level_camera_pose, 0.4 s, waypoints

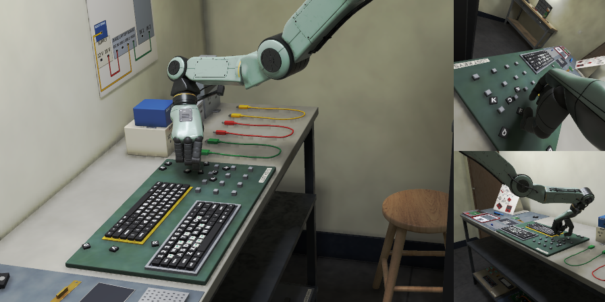R -131 745 1675, 0 100 -1, 1 -1 -100, 10, tips 22 36 129, 23 77 131, 8 52 90, -14 48 80. Camera 782, -3 39 92, 100 7 0
R467686669500600499501499400010t500500500i500500500m500500500r500500500

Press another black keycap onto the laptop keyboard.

R467688672500600500502500400010
